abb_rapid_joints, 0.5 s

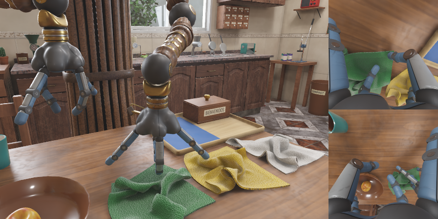R joints 71 53 -116 114 46 -85 9, 499 -250 198, 0 0 -100, 71 71 0, 42, tips 0 -30 179, 144 0 160, 0 31 179, -146 0 158. L joints 7 34 -68 56 33 -73 23, 631 -29 26, -1 0 -100, -92 40 1, 42, tips 0 31 179, 144 0 160, 0 -30 179, -146 0 157. Torso joints 609. Base. Camera 1167 -307 389, -83 47 -30, 49 87 0
T_ROB_R: MoveAbsJ [71.4,53.5,-116.3,114.1,45.9,-85.2,8.5], vmax, fine, tool0;
T_ROB_R: g_MoveTo 41.7;
T_ROB_R: Set_thumb [0.0,-30.4,178.6];
T_ROB_R: Set_index [143.8,0.0,159.6];
T_ROB_R: Set_middle [-0.1,30.8,178.8];
T_ROB_R: Set_ring [-145.6,0.0,157.7];
T_ROB_L: MoveAbsJ [7.0,34.1,-67.9,55.8,32.9,-73.2,22.7], vmax, fine, tool0;
T_ROB_L: g_MoveTo 41.6;
T_ROB_L: Set_thumb [0.0,30.7,178.7];
T_ROB_L: Set_index [143.6,0.0,159.7];
T_ROB_L: Set_middle [0.0,-30.5,178.5];
T_ROB_L: Set_ring [-146.2,0.0,157.4];
Set_torso [608.6];
Set_base [0.0,0.0,0.0];

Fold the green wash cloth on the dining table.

T_ROB_R: Set_thumb [0.0,-30.0,178.1];
T_ROB_R: Set_index [147.0,0.0,156.4];
T_ROB_R: Set_middle [0.0,30.7,178.9];
T_ROB_R: Set_ring [-145.7,0.0,157.6];
T_ROB_L: MoveAbsJ [6.8,34.0,-67.8,55.4,32.8,-72.7,22.6], vmax, fine, tool0;
T_ROB_L: g_MoveTo 42.0;
T_ROB_L: Set_thumb [0.0,30.8,178.7];
T_ROB_L: Set_index [146.9,0.0,156.5];
T_ROB_L: Set_middle [0.0,-30.8,178.7];
T_ROB_L: Set_ring [-146.8,0.0,157.3];
